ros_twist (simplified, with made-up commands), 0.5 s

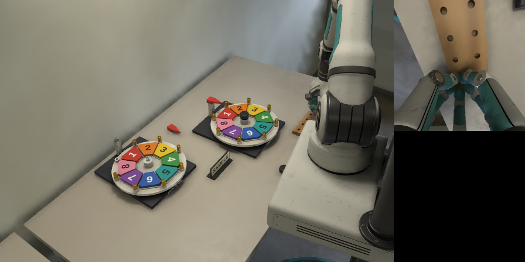R 181 -460 39, 0 0 -100, 26 -96 0, 7, tips 0 -11 146, 11 -4 146, 7 9 146, -6 10 146, -10 -3 146. Base. Camera 13 726 912, 40 -67 -63, -89 -46 -7

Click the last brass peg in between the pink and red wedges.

twist: {linear: {x: 0.014, y: 0.012, z: 0.090}, angular: {x: 0.00, y: 0.00, z: 0.02}}
gripper: {position: 0.023}
thumb: {thumb_x: 0.000, thumb_y: 0.003, thumb_z: -0.003}
index: {index_x: -0.003, index_y: 0.001, index_z: -0.004}
middle: {middle_x: -0.003, middle_y: -0.003, middle_z: -0.005}
ring: {ring_x: 0.002, ring_y: -0.003, ring_z: -0.005}
little: {little_x: 0.003, little_y: 0.001, little_z: -0.005}
cmd_vel: {linear: {x: 0.000, y: 0.000}, angular: {z: 0.000}}
